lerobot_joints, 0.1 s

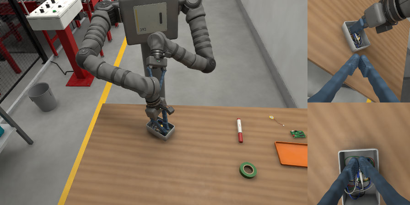R joints 81 20 -91 75 -123 81 -15, 646 -27 30, 18 21 -96, 75 -66 0, 1. L joints 43 11 -64 131 58 -141 143, 475 -36 134, 75 -16 -64, 13 -91 38, 0. Camera 1203 -97 806, -69 4 -72, 13 99 -7
{"right_j1.pos": 80.8, "right_j2.pos": 19.7, "right_j3.pos": -90.8, "right_j4.pos": 75.4, "right_j5.pos": -122.7, "right_j6.pos": 80.8, "right_j7.pos": -15.1, "right_grip.pos": 1, "left_j1.pos": 43.3, "left_j2.pos": 11.0, "left_j3.pos": -64.3, "left_j4.pos": 130.6, "left_j5.pos": 58.3, "left_j6.pos": -141.1, "left_j7.pos": 143.0, "left_grip.pos": 0}

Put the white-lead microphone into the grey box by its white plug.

{"right_j1.pos": 80.9, "right_j2.pos": 19.7, "right_j3.pos": -90.7, "right_j4.pos": 75.5, "right_j5.pos": -122.7, "right_j6.pos": 80.9, "right_j7.pos": -15.1, "right_grip.pos": 13, "left_j1.pos": 43.3, "left_j2.pos": 11.0, "left_j3.pos": -64.3, "left_j4.pos": 130.6, "left_j5.pos": 58.3, "left_j6.pos": -141.1, "left_j7.pos": 143.0, "left_grip.pos": 24}
